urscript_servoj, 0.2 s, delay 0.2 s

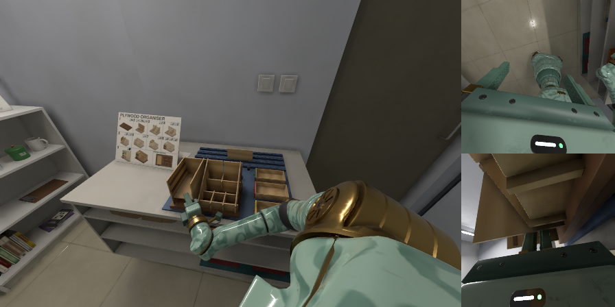R joints 25 40 -58 102 -30 -89 37, 537 -297 66, 92 -38 -1, -1 0 -100, 7. L joints 142 48 -110 112 160 -114 97, 402 219 361, 0 0 -100, 0 -100 0, 110. Torso joints 325. Base. Head -51 33. Camera 127 -70 562, 52 -66 -54, -78 -62 0
servoj([0.4377, 0.7003, -1.0068, 1.7862, -0.5271, -1.5457, 0.6509]) # right
rq_move(238) # right
servoj([2.4860, 0.8338, -1.9251, 1.9576, 2.7871, -1.9816, 1.6958]) # left
rq_move(0) # left
set_torso([0.325])
set_base([0.000, 0.000, 0.0000])
set_head([-0.8975, 0.5735])

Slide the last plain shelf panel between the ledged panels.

servoj([0.4198, 0.6961, -1.0052, 1.8092, -0.5313, -1.5663, 0.6462]) # right
rq_move(217) # right
servoj([2.4866, 0.8346, -1.9250, 1.9587, 2.7873, -1.9818, 1.6962]) # left
set_base([0.000, 0.000, -0.0001])
